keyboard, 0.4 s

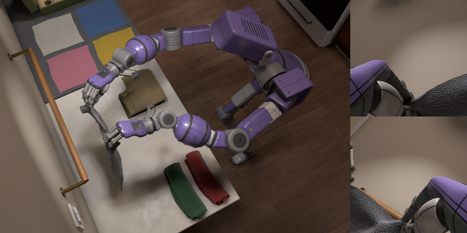R -321 1167 621, -45 59 -67, -38 -80 -46, 0, tips 14 39 124, 20 55 126, 4 53 128, -13 47 122. L -246 1167 476, -80 50 -33, 44 87 22, 0, tips 14 -40 125, 22 -53 126, 4 -50 127, -13 -47 122. Base. Camera 2415, 0 90 44, 100 0 0

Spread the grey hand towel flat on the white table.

R> a18 f8 s9 k1 e3 j1 L> a18 f9 s9
